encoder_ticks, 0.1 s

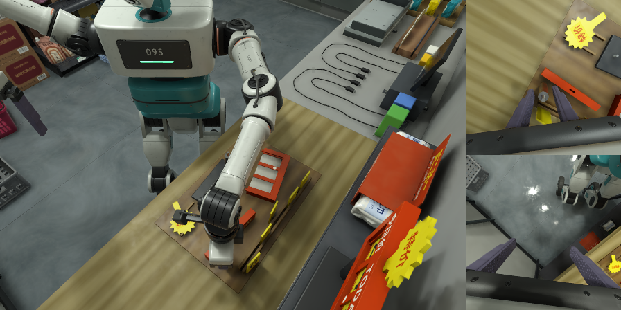R joints -14 129 29 106 -50 89 -150, 382 -335 260, 0 0 -100, 0 100 0, 128. L joints 97 13 -109 37 -72 86 -69, 640 202 77, 0 0 -100, -100 1 0, 43. Torso joints 294. Base. Camera 868 224 796, -60 0 -80, 0 100 0
1893,3520,2375,3255,1474,3058,347,128,3157,2200,808,2466,1232,3023,1258,43,294,0,0,2048

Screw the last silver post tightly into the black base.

1893,3520,2375,3255,1474,3058,347,128,3157,2200,808,2465,1232,3023,1258,16,294,0,0,2048
